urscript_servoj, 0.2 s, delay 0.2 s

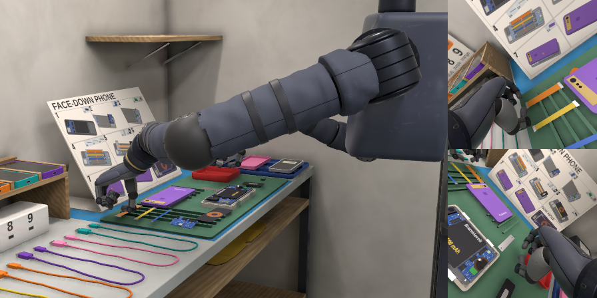R joints 3 39 -1 121 35 -78 12, 483 -308 908, 4 0 -100, 99 15 4, 5, tips 17 32 106, 18 62 108, 6 43 74, -10 40 66, -21 39 60. L joints 67 21 -86 80 33 -60 64, 646 40 873, 7 -1 -100, -99 13 -7, 11, tips 17 -28 106, 17 -65 108, 6 -44 74, -10 -40 66, -21 -39 59. Torso joints 731. Base. Camera 54 1215 1291, 27 -94 -20, -96 -27 0
servoj([0.0605, 0.6774, -0.0206, 2.1102, 0.6190, -1.3602, 0.2115]) # right
rq_move(241) # right
set_thumb([0.017, 0.032, 0.106]) # right
set_index([0.018, 0.062, 0.108]) # right
set_middle([0.006, 0.043, 0.074]) # right
set_ring([-0.010, 0.040, 0.066]) # right
set_little([-0.021, 0.039, 0.060]) # right
servoj([1.1678, 0.3695, -1.4948, 1.4009, 0.5733, -1.0488, 1.1235]) # left
rq_move(225) # left
set_thumb([0.017, -0.028, 0.106]) # left
set_index([0.017, -0.065, 0.108]) # left
set_middle([0.006, -0.044, 0.074]) # left
set_ring([-0.010, -0.040, 0.066]) # left
set_little([-0.021, -0.039, 0.059]) # left
set_torso([0.731])
set_base([0.000, 0.000, 0.0000])

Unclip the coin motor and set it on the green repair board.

servoj([-0.0613, 0.6590, -0.0735, 2.2768, 0.5906, -1.3439, 0.2100]) # right
rq_move(242) # right
set_index([0.018, 0.062, 0.107]) # right
set_ring([-0.010, 0.040, 0.067]) # right
servoj([1.1679, 0.3683, -1.4951, 1.3995, 0.5727, -1.0489, 1.1236]) # left
rq_move(226) # left
set_base([0.000, 0.000, 0.0005])
